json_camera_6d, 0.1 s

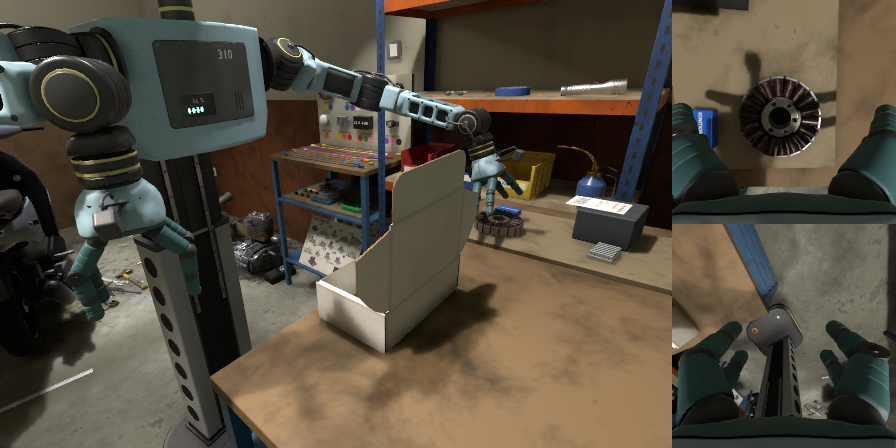R -228 78 434, 6 92 39, -92 21 -35, 87, tips 19 -52 131, 19 52 132, -19 51 131, -19 -51 131. L 408 -40 899, 34 94 9, -70 32 -64, 112, tips 19 93 114, 19 -93 114, -19 -91 116, -19 93 114. Base. Camera 1257, -6 -92 -39
{"right": {"position": [-0.228, 0.078, 0.434], "rotation": [0.399, 0.337, -0.853, -0.915, 0.207, -0.346], "gripper": 0.087, "thumb": [0.019, -0.052, 0.131], "index": [0.019, 0.052, 0.132], "middle": [-0.019, 0.051, 0.131], "ring": [-0.019, -0.051, 0.131]}, "left": {"position": [0.408, -0.040, 0.899], "rotation": [0.631, -0.152, -0.761, -0.698, 0.316, -0.642], "gripper": 0.112, "thumb": [0.019, 0.093, 0.114], "index": [0.019, -0.093, 0.114], "middle": [-0.019, -0.091, 0.116], "ring": [-0.019, 0.093, 0.114]}, "base": [0.000, 0.000, 0.000]}

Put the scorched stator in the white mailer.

{"right": {"position": [-0.228, 0.078, 0.434], "rotation": [0.399, 0.337, -0.853, -0.915, 0.208, -0.346], "gripper": 0.087, "thumb": [0.019, -0.051, 0.131], "index": [0.019, 0.052, 0.132], "middle": [-0.019, 0.051, 0.131], "ring": [-0.019, -0.052, 0.131]}, "left": {"position": [0.411, -0.019, 0.911], "rotation": [0.631, -0.152, -0.761, -0.698, 0.316, -0.642], "gripper": 0.112, "thumb": [0.019, 0.079, 0.123], "index": [0.019, -0.080, 0.123], "middle": [-0.019, -0.078, 0.123], "ring": [-0.019, 0.079, 0.123]}, "base": [0.000, 0.000, 0.000]}
